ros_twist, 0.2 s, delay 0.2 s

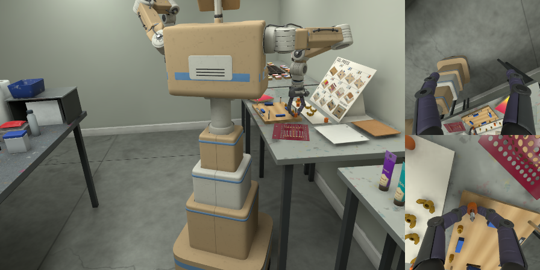R 280 -327 863, 0 0 -100, -64 77 0, 15, tips 0 -17 146, 0 15 146. L 392 429 1130, 0 0 -100, 99 -12 0, 126, tips 0 75 146, 0 -74 147. Base. Camera -1276 -420 1412, 85 35 -40, 35 -93 -6

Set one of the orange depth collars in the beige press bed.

right_twist: {linear: {x: 0.000, y: 0.000, z: 0.000}, angular: {x: 0.00, y: 0.00, z: 0.00}}
right_gripper: {position: 0.020}
right_thumb: {thumb_x: 0.000, thumb_y: -0.021, thumb_z: 0.001}
right_index: {index_x: 0.000, index_y: 0.023, index_z: 0.002}
left_twist: {linear: {x: 0.000, y: 0.000, z: 0.000}, angular: {x: 0.00, y: 0.00, z: 0.00}}
left_gripper: {position: 0.126}
left_thumb: {thumb_x: 0.000, thumb_y: 0.000, thumb_z: 0.000}
left_index: {index_x: 0.000, index_y: 0.000, index_z: 0.000}
cmd_vel: {linear: {x: 0.000, y: 0.000}, angular: {z: 0.00}}
